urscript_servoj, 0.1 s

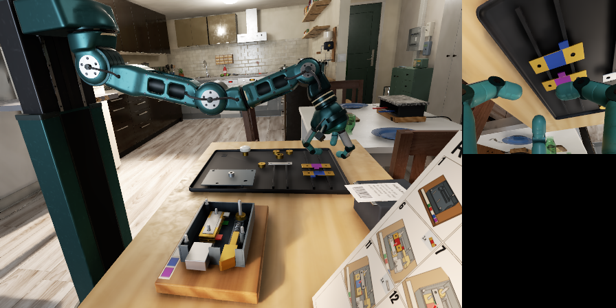R joints -11 66 43 -16 -79 -120, 724 139 885, 8 34 -94, -72 67 18, 46, tips 0 -32 137, 27 16 137, -27 16 137. Torso joints 537. Base. Camera 698 -647 1154, -32 89 -33, 95 32 -7
servoj([-0.1852, 1.1495, 0.7451, -0.2711, -1.3779, -2.0906])
rq_move(175)
set_thumb([0.000, -0.032, 0.137])
set_index([0.027, 0.016, 0.137])
set_middle([-0.027, 0.016, 0.137])
set_torso([0.537])
set_base([0.000, 0.000, 0.0000])

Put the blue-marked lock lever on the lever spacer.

servoj([-0.2016, 1.1454, 0.7128, -0.2452, -1.2636, -2.3846])
